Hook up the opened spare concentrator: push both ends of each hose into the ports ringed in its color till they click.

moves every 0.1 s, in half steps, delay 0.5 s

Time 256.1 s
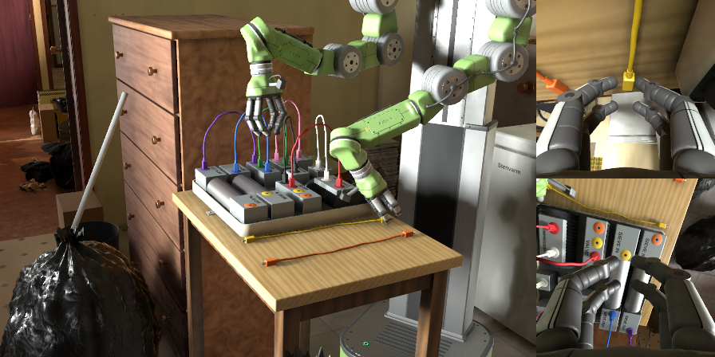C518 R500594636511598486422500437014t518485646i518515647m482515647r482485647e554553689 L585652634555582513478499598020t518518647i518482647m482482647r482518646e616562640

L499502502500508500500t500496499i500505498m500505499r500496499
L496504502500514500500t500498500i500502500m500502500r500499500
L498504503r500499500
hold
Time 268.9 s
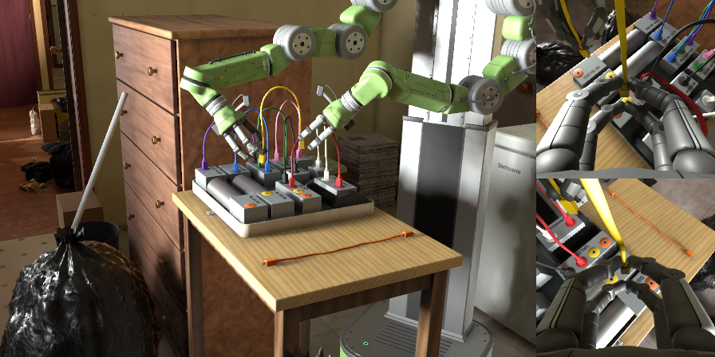C518 R494609632565572475465500406003t519491646i518509646m482505646r482495645e520540679 L527603640433569526536500593001t518507647i518490647m482494646r482504645e643571645

hold
hold
hold
R506498499
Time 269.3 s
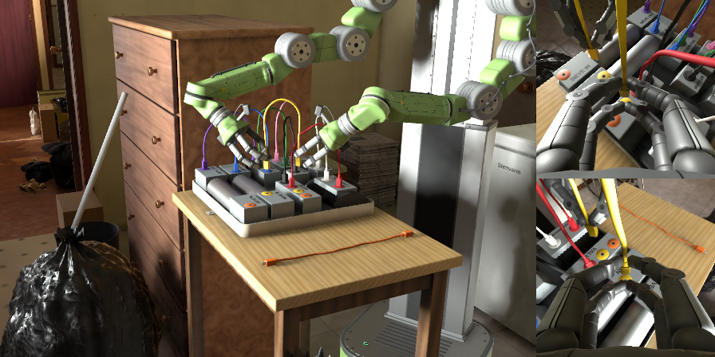C518 R496615638569566469458500409003t519491647i518509647m482506646r482494646e520545684 L525615641431566531542500591001t518507647i518490647m482494646r482504645e642574645

hold
hold
R504496501
hold
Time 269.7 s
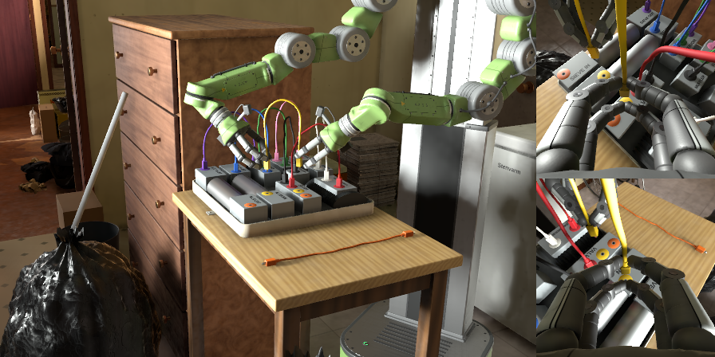C518 R496615639569566469459500409003t519490647i518509647m482506646r482494646e520545684 L526615641431565531541500591001t518507647i518490647m482494646r482504645e643574645

R503500502 L502502501e496488499
R503518502500500503500e496496499 L502520501498500496500e491492498
R504538501501500506500 L500538503497500495500
R506552499502500507500 L499552504495500493500
R504550498504500508500t500511495i500484493m500486494r500513494 L498550503495500493500
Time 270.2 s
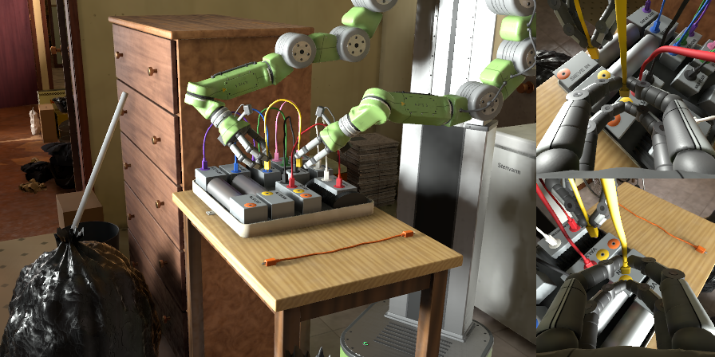C518 R496615638569566469459500409003t519490647i518509647m482506646r482494646e520545684 L526615641431565531541500591001t518507647i518490647m482494646r482504645e643574645

R504540501502500507500t500513494i500482491m500484492r500516492 L499542504497500495500
R504528501501500506500t500515493i500479489m500481490r500518490 L500528503
R503518502t500513494i500482491m500484492r500516492 L503516502498500499500
R504512501t500509496i500487494m500489495r500511495 L504512501
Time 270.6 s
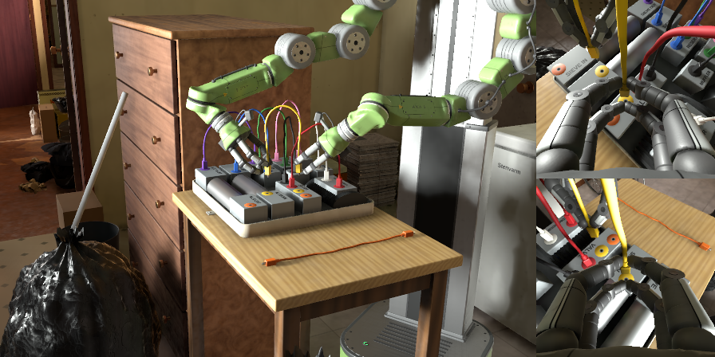C518 R496620639567567470459500409003t519490647i518509647m482506646r482494646e520545683 L525620641433568530541500591001t518507647i518490647m482494646r482504645e642573645

R504510501 L504512501
R503508500502502504500 L503510500498500499500
R502504501506500512500 L503504500495500491500
R502498501510500520500e548538507 L507498498492500481500
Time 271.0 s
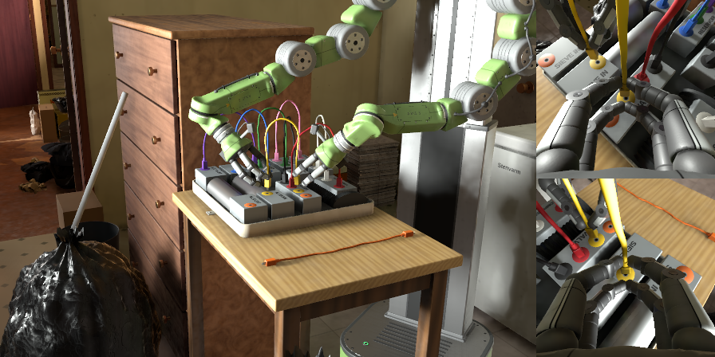C518 R496629638565570471459500409002t519491647i518509647m482505646r482495646e521551683 L524629642435570529541501591001t518507647i518490647m482494646r482504645e639574644

R503498502511500524500t500511495i500484493m500486493r500513494 L510496497489500476500
R503498502513500526500t500513494i500481491m500484492r500516492 L510498497487500474500
R503500502513500526500t500514493i500479490m500481490r500518490 L506500499488500473500
R504504501511500524500t500516492i500477488m500479488r500521489 L503504500490498474500
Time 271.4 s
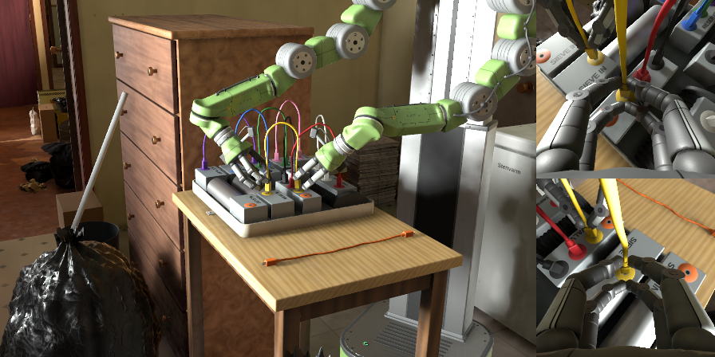C518 R496631638563572471458500409003t519491647i518509647m482506646r482494646e521552683 L525631642436571528541501591001t518507647i518490647m482494646r482504645e639575644

R506516502508500516500t500517491i500475486m500477486r500523487 L504516501492500484500
R506526505t499517491i500474486m500476486r500524486 L507528501496500492500
R507534508 L510536500
R508540509 L510542500
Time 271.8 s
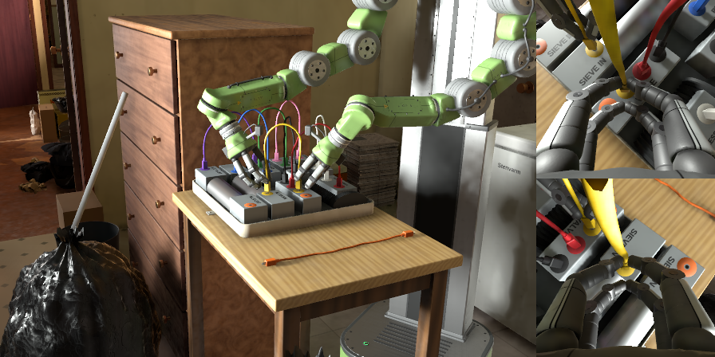C518 R495630639550583477459500409002t519491646i518509646m482505646r482495646e531558685 L526630641448583522542502591001t518507647i518490647m482494646r482504645e634572644

R507540508 L511546499
R507544508 L508544499
R507544508
R507542508 L508542499
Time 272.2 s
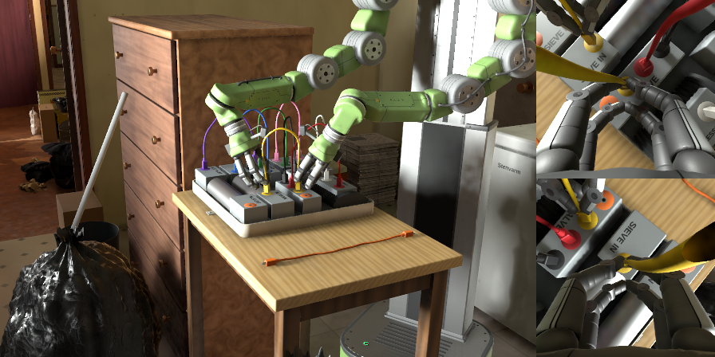C518 R495631639542588479459498409000t519493645i518508646m482505646r482495646e536561685 L526631641455587518541502591001t519507647i518490647m482494646r482504645e629569644

R506528505 L506528499
R505514504 L504514501
R503502502 L502502501
R503494502 L502494501
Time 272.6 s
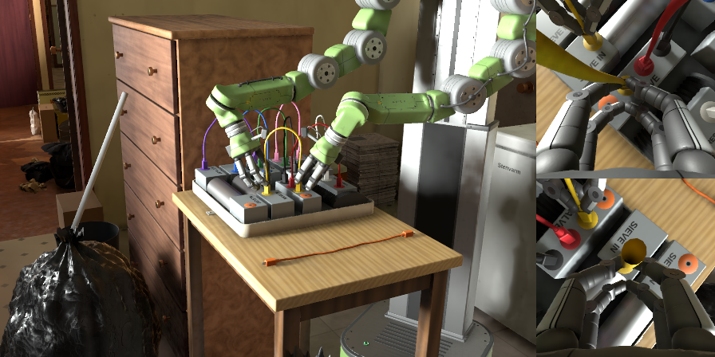C518 R495632639542588477459496409000t519493645i518508645m482505646r482495646e535561685 L527632641453586518541503591001t519506646i518490647m482494646r482504645e629570644

R504492501 L502492501
hold
Rt500512494i500481491m500483491r500517491
Rt500514493i500479489m500481489r500519489
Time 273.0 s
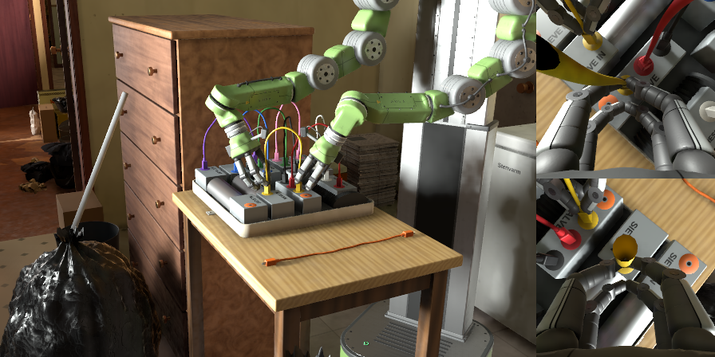C518 R495632639543588478459498409000t519493645i518509645m482505646r482495646e536561685 L527632641455587518541502591001t519507647i518490647m482494646r482504645e630570644

Rt500516492i500476488m500478488r500522488
Rt500518491i500473486m500476486r500524486
Ri500474486 Lt499481490i500529484m500523487r500478487
R502496501t500513494i500481490m500484491r500516491 Lt499487493i500521489m500516491r500485491
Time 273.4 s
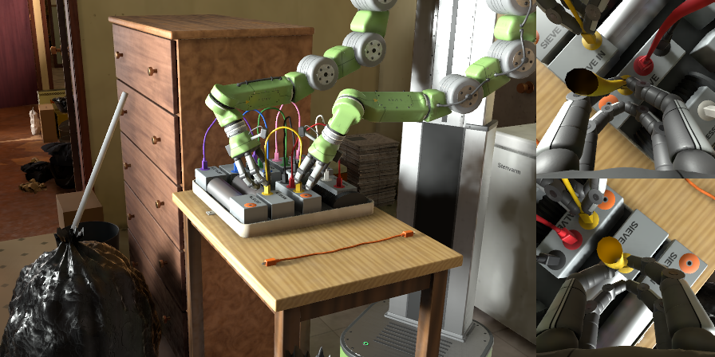C518 R495631639542588480459499409001t519492646i518509646m482505646r482495646e537561686 L526632641457588518541501591001t519507647i518490647m482494646r482504645e629569644

R502494501t500502498i500495497m500498498r500502498 L504494501t500499497i500506496m500501498r500500498
Rt500495500i500505500m500509501r500492501 L506494499t500508500i500496499m500491501r500510501
R498490503t500494500i500506500m500509501r500491501 L507490498t500508499i500494499m500490501r500511501
R485476509t500495500i500507500m500508501 L520476490t500508500i500493500r500509502
R471462518501500498500i500504500 L536464480501500498500t500503500i500495501
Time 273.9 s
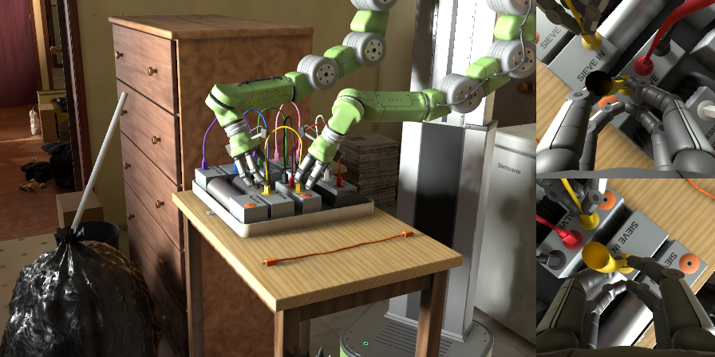C518 R495631639542588480459500409002t519491646i518509646m482505646r482495646e537561686 L526631641457588518541501591001t519507647i518490647m482494646r482504645e629569644

R446448526503498502500t500499500i500501500 L552448457501494493500i500498500
R432444525503498505500t500501500r500499500 L561444439497488485500
R445456495504494511500 L564470448491478475500t500499500i500501500
R471474462506492512500 L564504471489470466500
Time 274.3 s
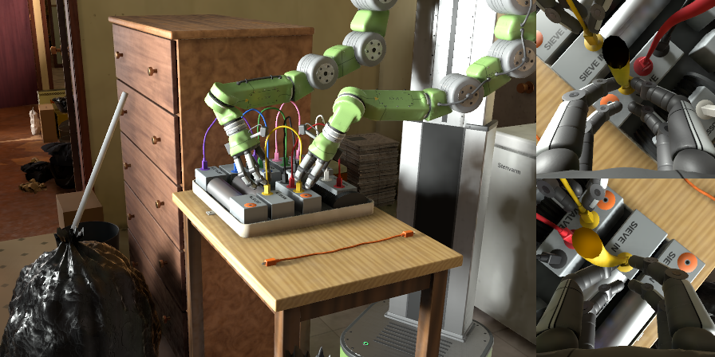C518 R495630639542588480459499409011t519486646i518513646m482512646r482488646e537561685 L527630640457588518541501591012t519515646i518487646m482487646r482513646e630569644

R491488447506492512500 L560520489489470466500
R496492453504494511500 L551518494493476474500
R501496473 L534512499497486485500
R503496490
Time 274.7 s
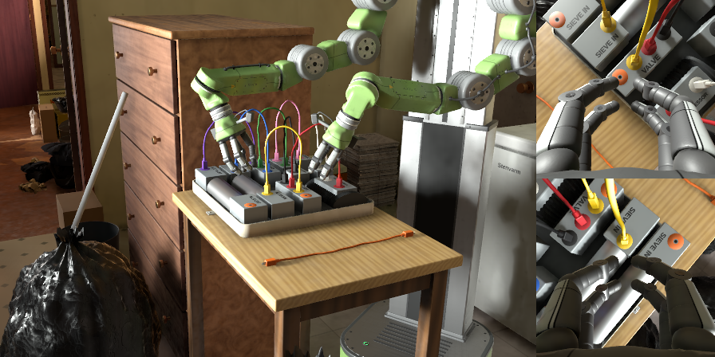C518 R483620644541590482460500408015t519485647i518515646m482515647r482485647e529554685 L537620631461591515536500593017t519516646i518484646m482484646r482516647e635567643

hold
hold
B501501500
B505508500
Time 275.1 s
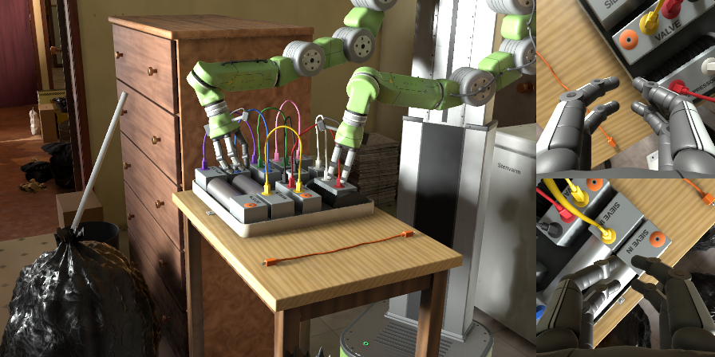C518 R480618634535593487465500406014t519485646i518515646m482515647r482485647e526550679 L548623628479598504518500598015t519516646i518484647m482484646r482516647e637564644

B511521501
R505498497 B517534501
B520538501
B517531501
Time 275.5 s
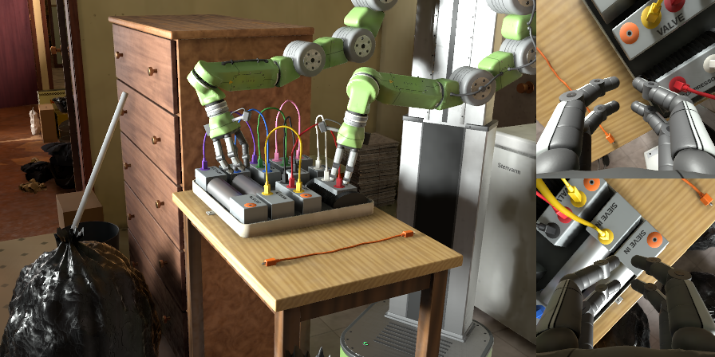C518 R480618634534593487465500406014t519485646i518515646m482515647r482485647e526550678 L549623628480598503517500599015t519516646i518484647m482484646r482516647e637564645

B509517501
hold
hold
hold
